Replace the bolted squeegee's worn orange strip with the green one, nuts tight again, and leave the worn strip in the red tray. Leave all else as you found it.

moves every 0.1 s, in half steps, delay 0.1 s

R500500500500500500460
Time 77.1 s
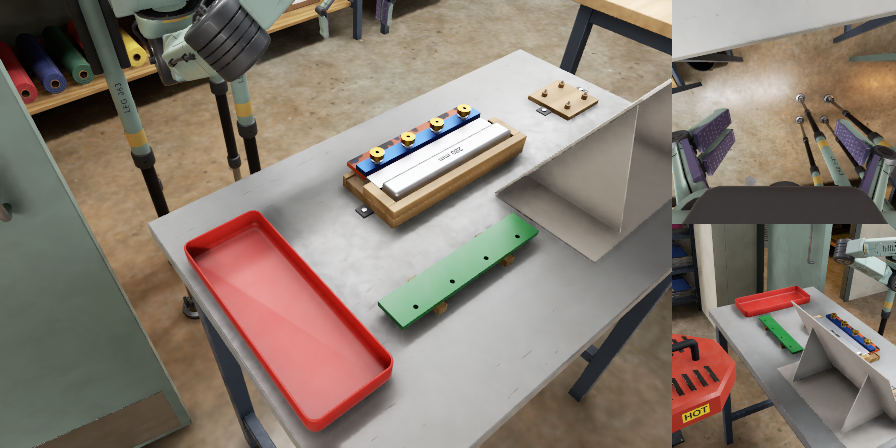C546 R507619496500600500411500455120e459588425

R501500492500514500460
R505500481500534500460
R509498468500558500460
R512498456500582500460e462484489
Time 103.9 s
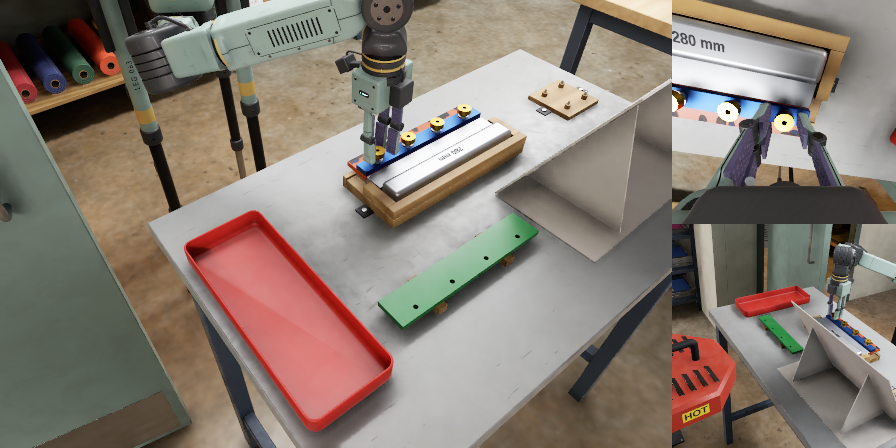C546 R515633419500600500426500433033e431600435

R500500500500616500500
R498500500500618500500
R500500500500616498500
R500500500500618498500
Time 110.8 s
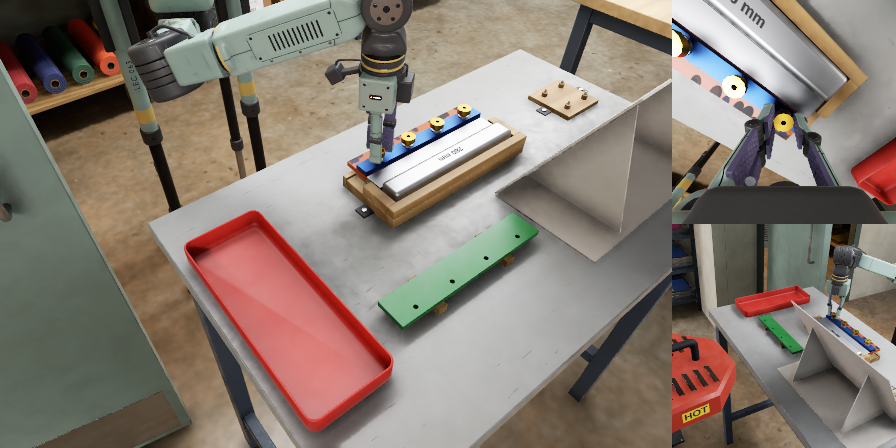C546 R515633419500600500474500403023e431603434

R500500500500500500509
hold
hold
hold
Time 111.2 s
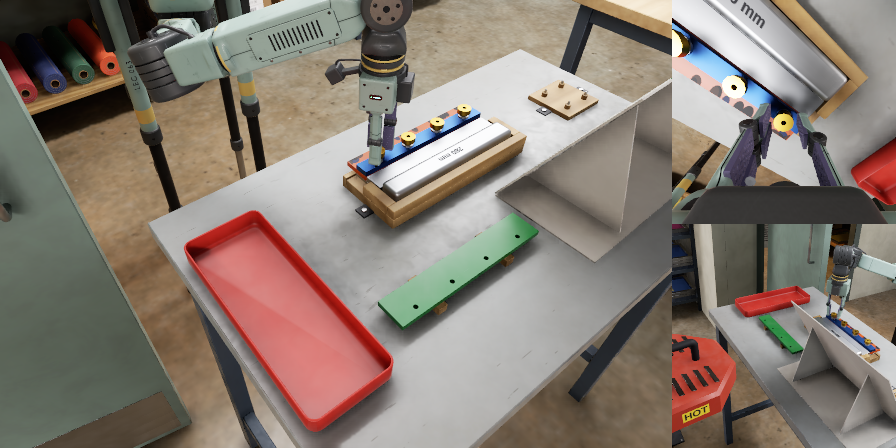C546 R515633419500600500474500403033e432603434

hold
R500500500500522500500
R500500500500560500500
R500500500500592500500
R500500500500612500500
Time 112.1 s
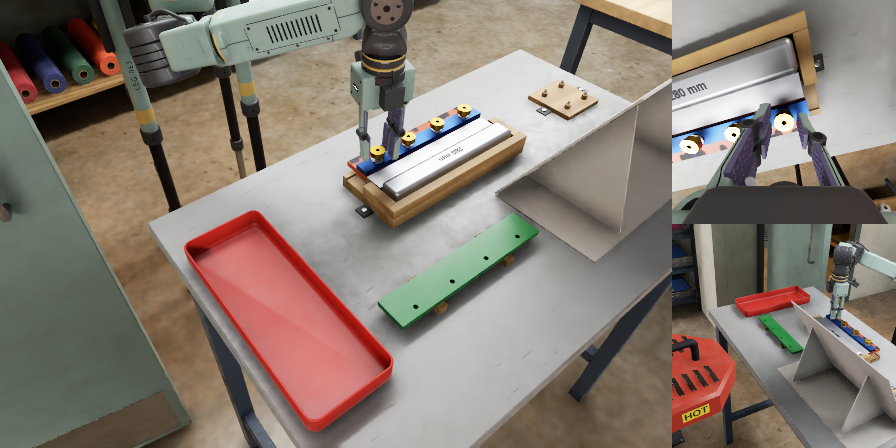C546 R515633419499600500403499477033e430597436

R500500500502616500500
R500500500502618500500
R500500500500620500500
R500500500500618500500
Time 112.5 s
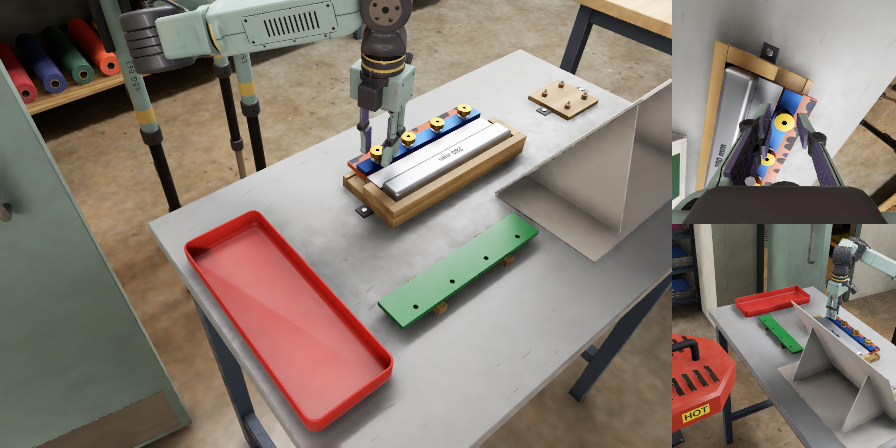C546 R515633419500600500421500561033e429593437

R500500500500590500500
R500500500500544500500
hold
hold
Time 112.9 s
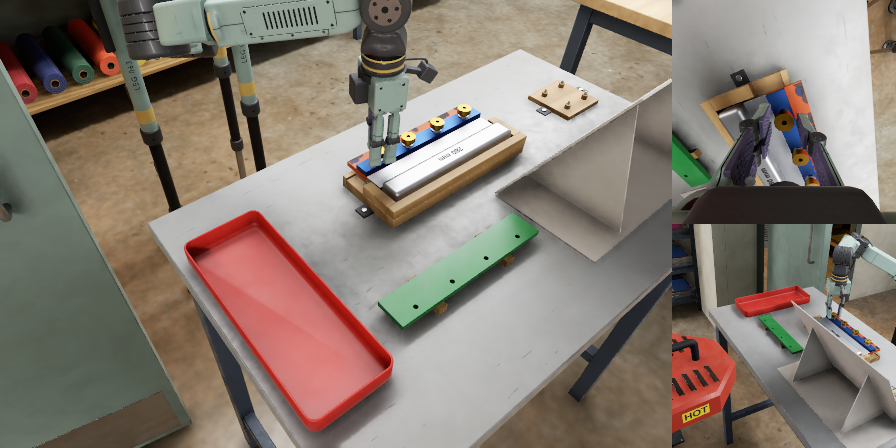C546 R515633419500600500474500596033e429590439

R500500500500498500482
hold
R500500500500500500500
hold
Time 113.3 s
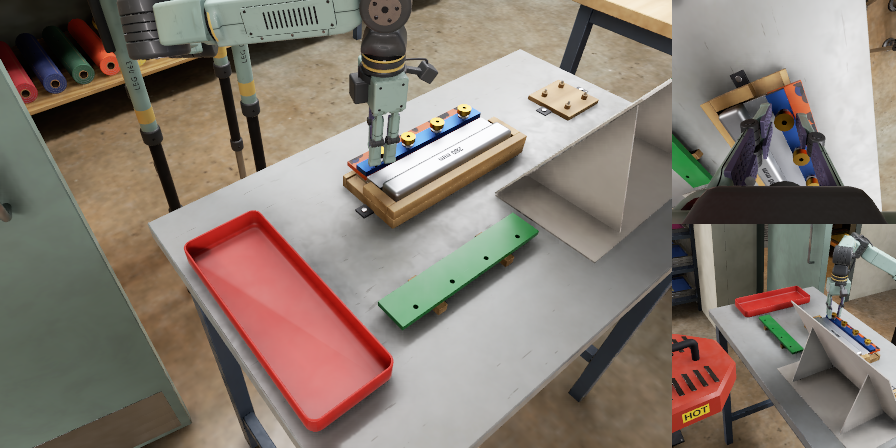C546 R515633419500600500473500596027e429590439

hold
hold
hold
hold
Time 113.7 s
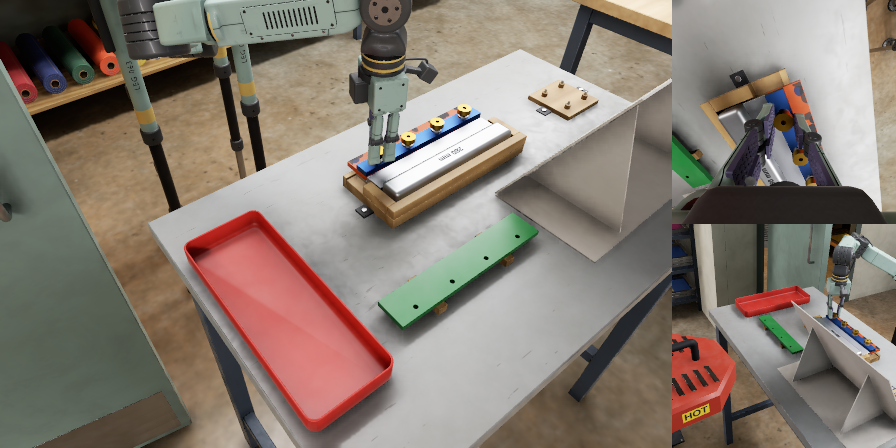C546 R515633419500600500474500596024e429590439

R500498500500494500500
R500498500500466500500
R500498500500432500500
R500498500500404500500
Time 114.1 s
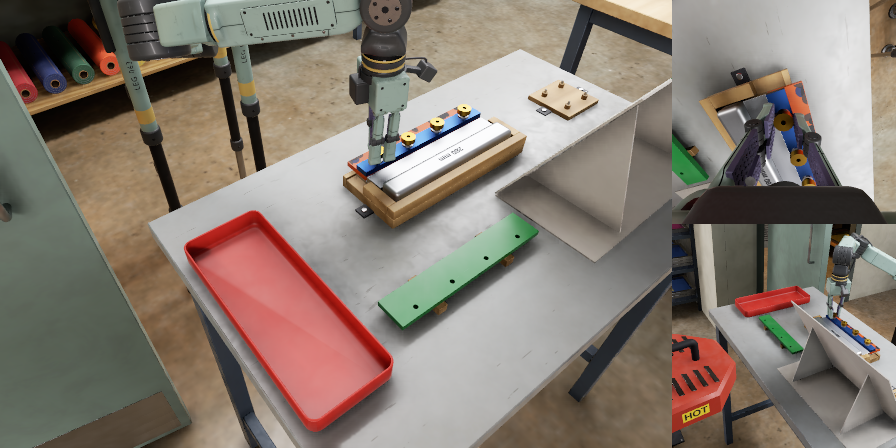C546 R515633419500600500463500593023e429590438

R500498500500388500500
R500498500500382498500
R500498500500382498500
R500498500500384500500
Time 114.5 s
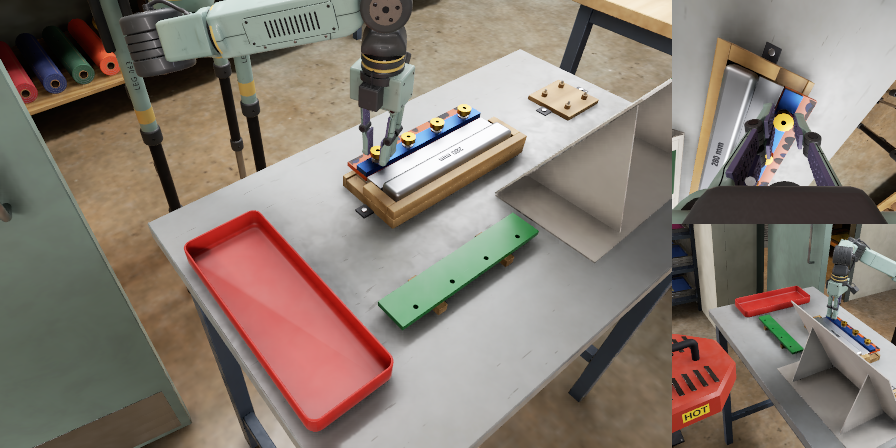C546 R515633419500600500408500538023e429595436

R500498500500382500500
R500498502500382500500
R500498502500380500500
R500500500500382500500
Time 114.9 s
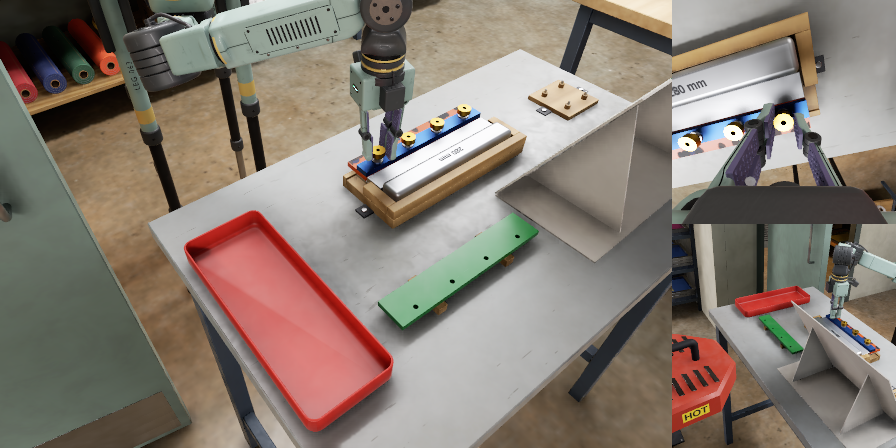C546 R515633419500600500412500452023e431600435

R500502500500390500500
R500498500500432500500
R500494502500476500500
R500494502
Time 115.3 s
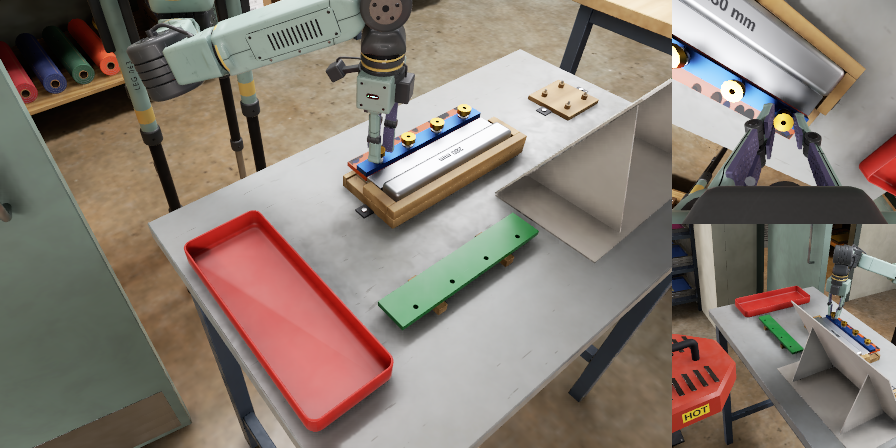C546 R515632419500600500467500406023e431603434

hold
hold
hold
hold
R497486505500512500500
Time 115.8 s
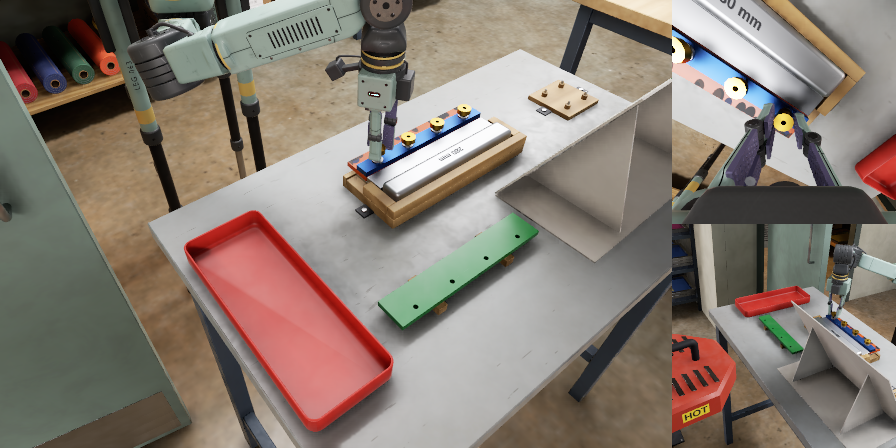C546 R515632419500600500469500405023e432602434

R489474510500528500500
R477480522500558500500
R467492535502586500500
R461500540502600500500e450474503
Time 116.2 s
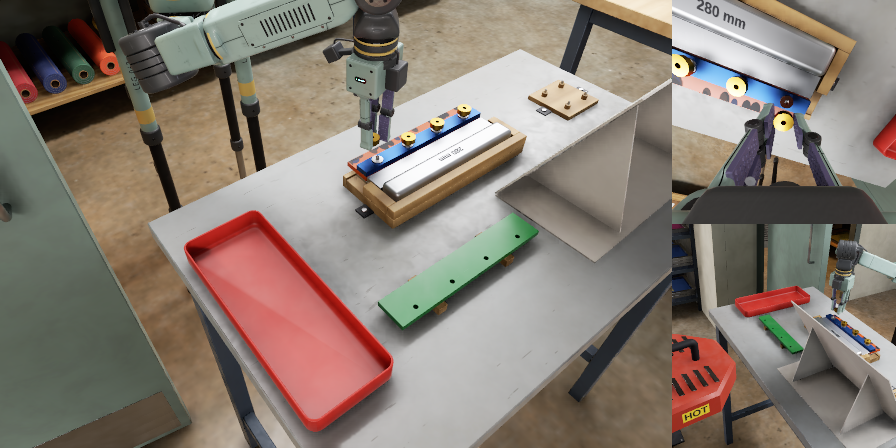C546 R512628423500600499440500420023e429600434

R462500542502606502500
R460500542502608502500
R463504540502610500500
R476518526502606500500
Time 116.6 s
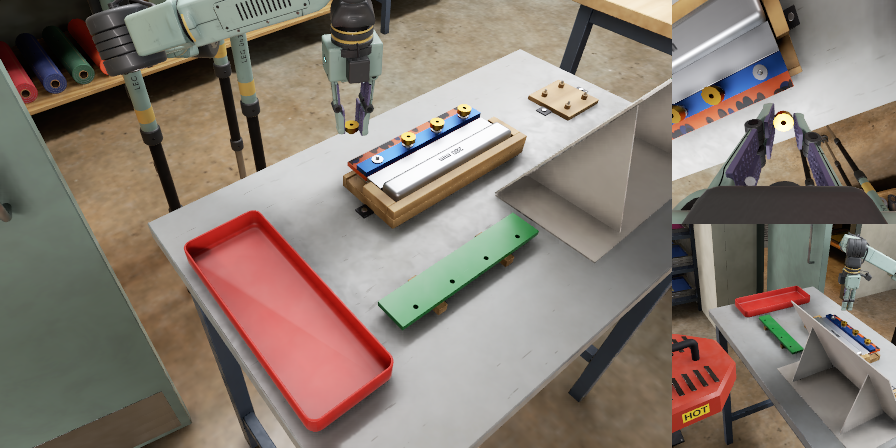C546 R503628432500600500401500487023e418593436

R488532514502608500500e479492505
R495540505500610500500e488506498
R498544500500608500500e491508497
R500542500500600500500e495518493
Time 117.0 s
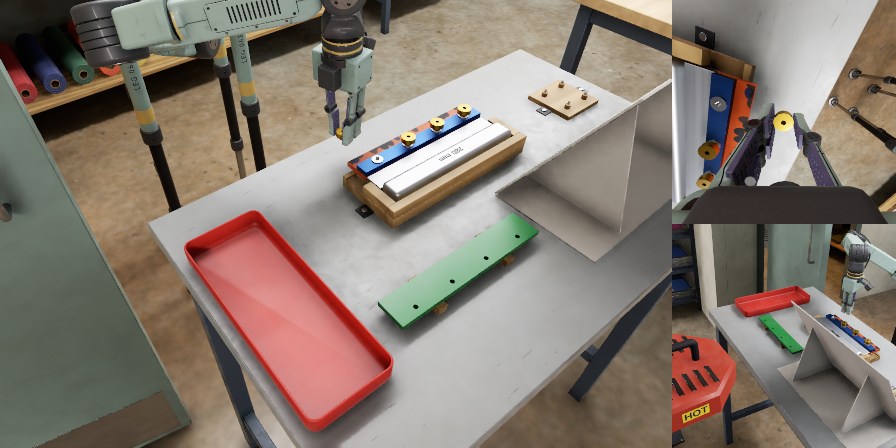C546 R501636435500600500423500564023e412591437

R500538500500592500500e495514495
R500532500500572500500
R500522500500546500500e497510494
R500516502500524500500e498524488
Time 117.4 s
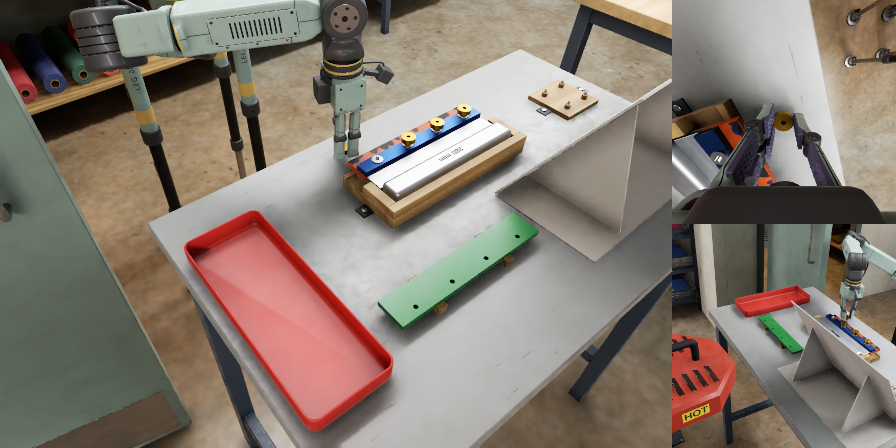C546 R501643435500600500473500596023e411593436

R500516500e501526490
Re499516494
hold
hold
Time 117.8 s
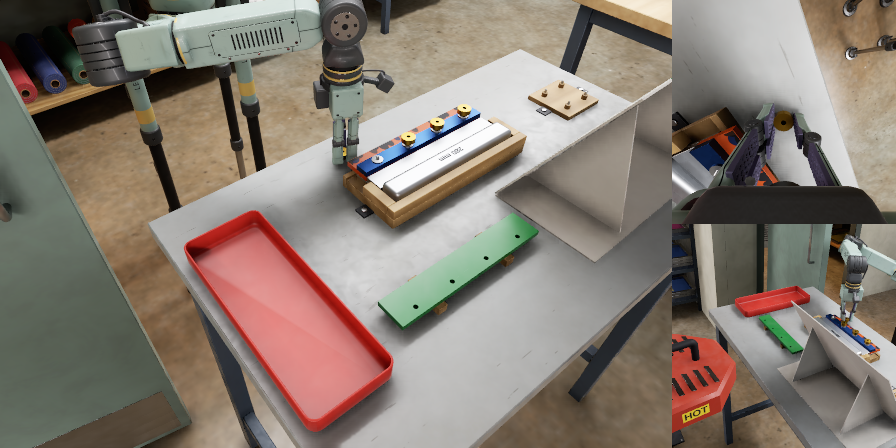C546 R500646435500600500480500598023e411598434

hold
R500502500500500500512
hold
hold
hold
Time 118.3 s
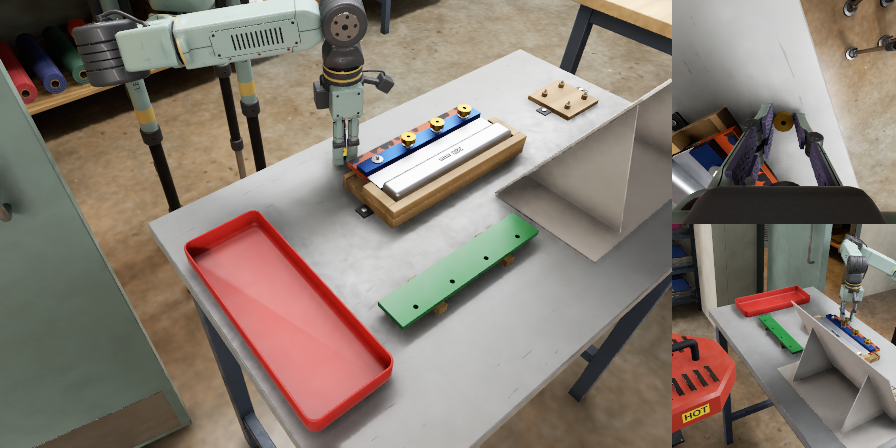C546 R500646435500600500480500598031e411598434

hold
hold
R500486500500502500500
R500464500500508500500
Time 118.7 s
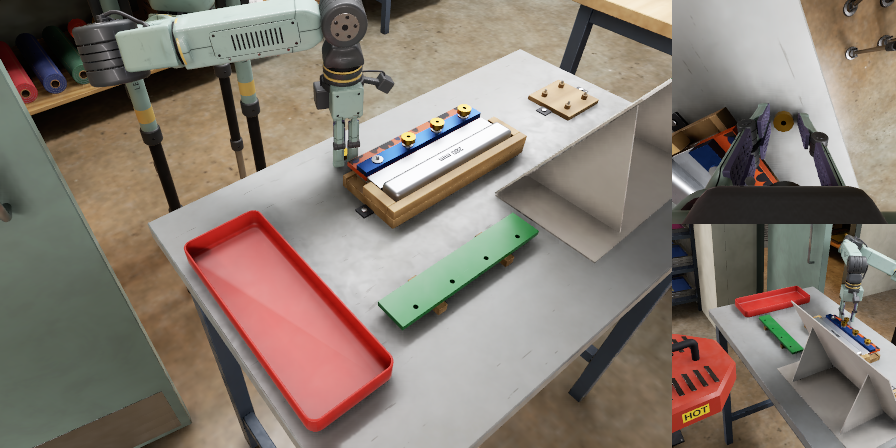C546 R500646435500600500480500598036e411598434

R500444500500532500500
R500434500500568500500e505462518
R508434499500596500500e512468514
R518442497500606500500e526480508
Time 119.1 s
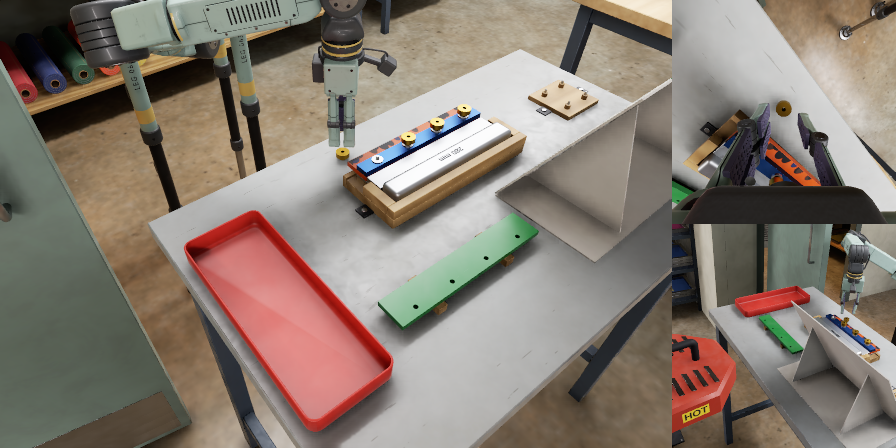C546 R501633435500600500516500599036e412591437

R538460494500610500500e544482508
R561484489500612500500e563496505
R575498487500612500500e578500505
R577504487500610500500e577494513
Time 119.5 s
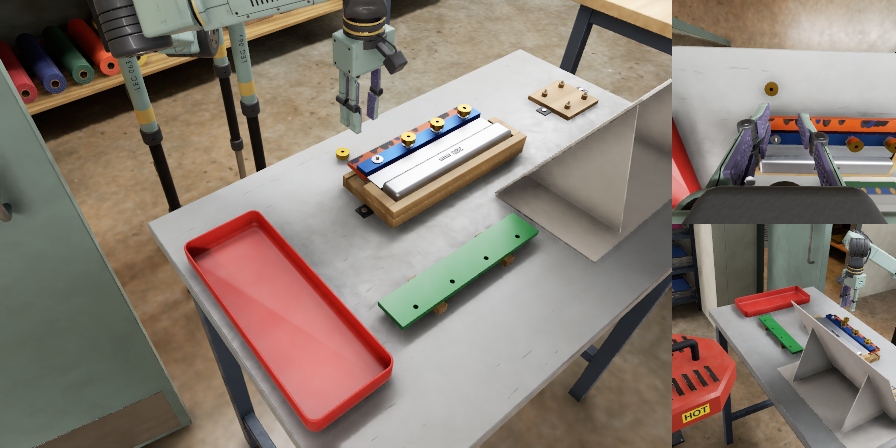C546 R511626433500600500584500554036e421588439

R577504487498612500500e577498515
R575504487498612500500e577508515
R557510490498612498500e554504512
R529520494498612498500e521498507
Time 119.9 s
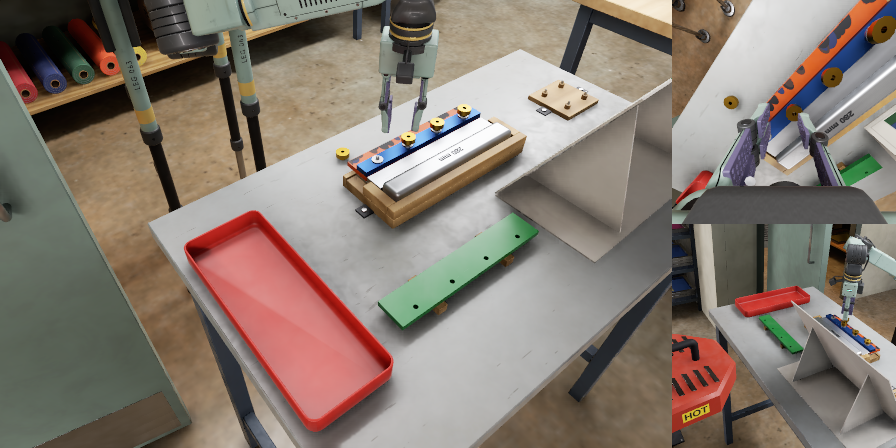C546 R527627430499600501596501472036e439588442

R508524497498610498500e501508496
R500524500500606498500e495510493
R500522500500590500500
R500516500500568500500
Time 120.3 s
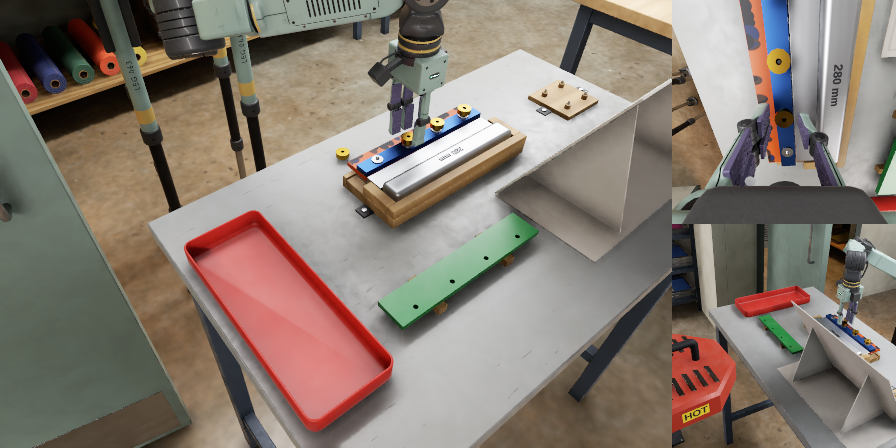C546 R529632430500600500546500411036e442590442

R500508500500542500500
R498504498500518500500
hold
hold
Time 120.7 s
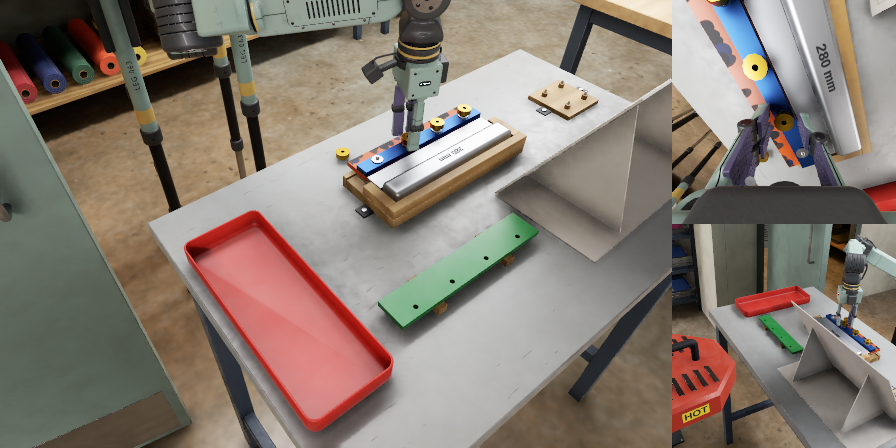C546 R529634430500600500521500402036e441588442

R500500500500500500500
hold
hold
hold
R500500500500500500479
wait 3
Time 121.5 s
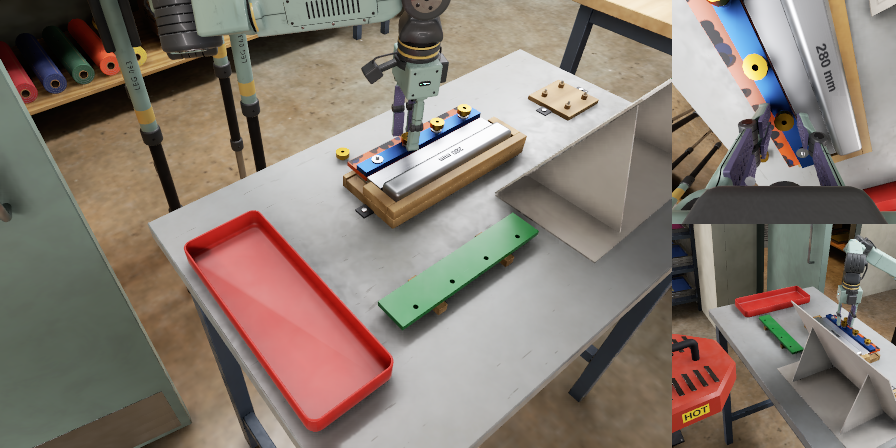C546 R529634430500600500521500402031e441589442

hold
hold
hold
hold
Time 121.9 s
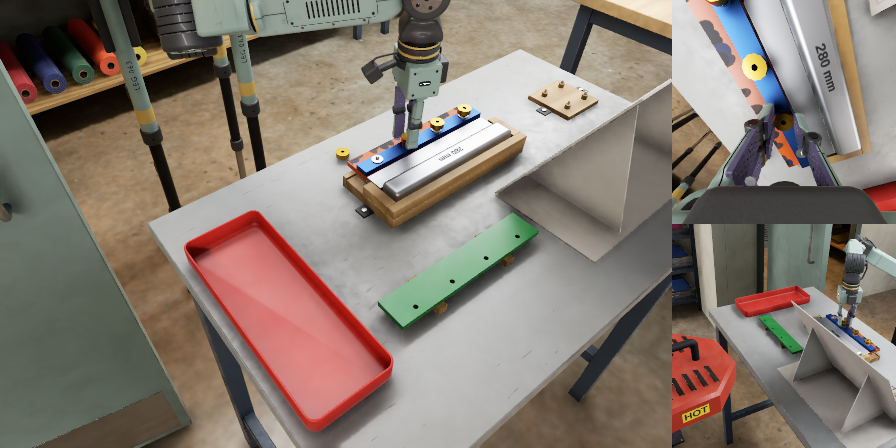C546 R529634430500600500521500402024e441588442

R500500500500488500500
R502500500500466500500
R502500500500436500500
R502500500500406500500
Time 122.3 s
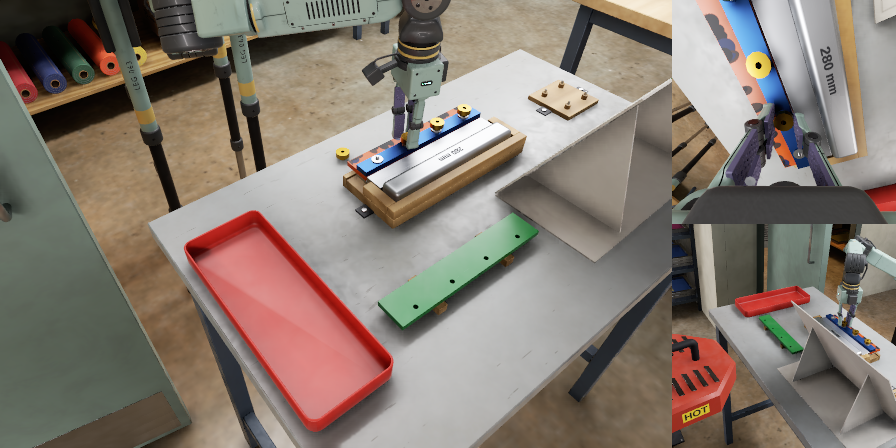C546 R529634430500600500532500405023e441589442

R502500500500388500500
R500500500500384500500
R500500500500384500500
R500500500500384500500
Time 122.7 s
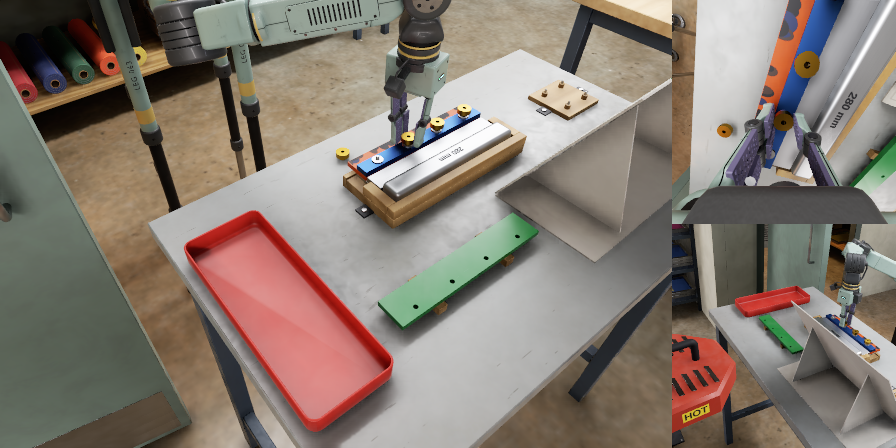C546 R529634430500600500589500455023e442593440

R500500500500386500500
R500500500500386500500
R500500500500388500500
R500500500500386500500
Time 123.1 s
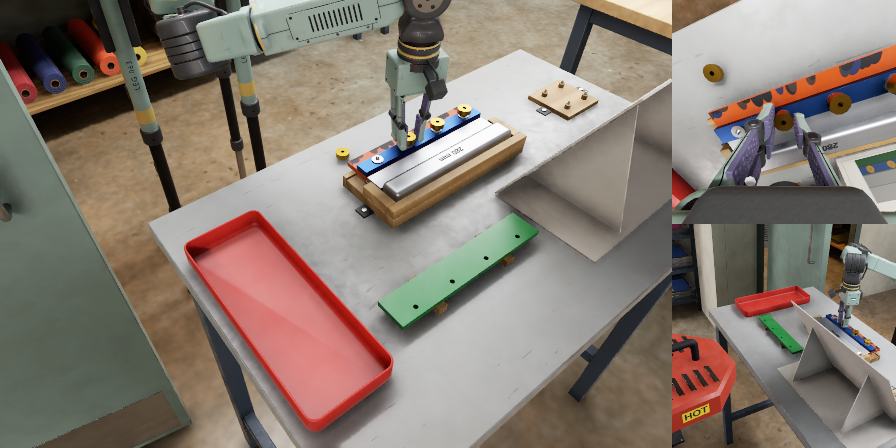C546 R529634430500600500592500540023e442597439

R500500500500386500500
R502498500500384500500
R502498500500386500500
R500500500500384500500e500498500
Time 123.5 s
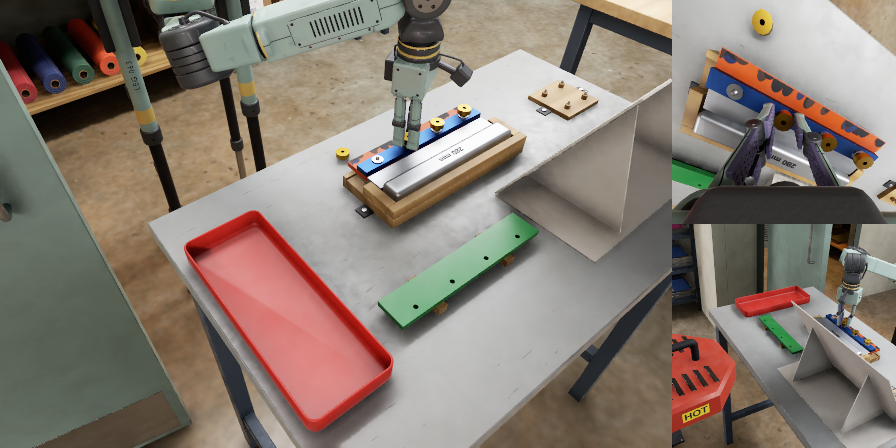C546 R529634430500600500529500596023e443600438

R500500500500382500500
R500500500500384500500
R502500500500382500500
R502500500500386500500e499488504
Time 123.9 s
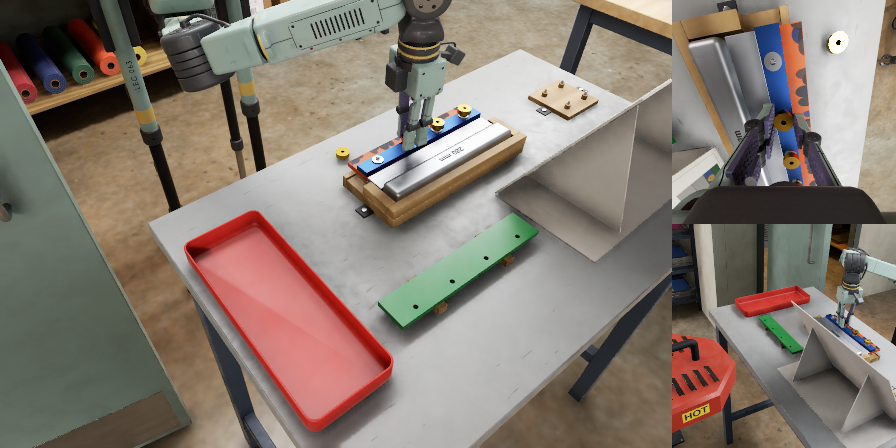C546 R529634430500600500444500583023e444601437

R502500500500384500500
R502500500500386500500
R502500500500386500500
R502500500500382500500e498494502
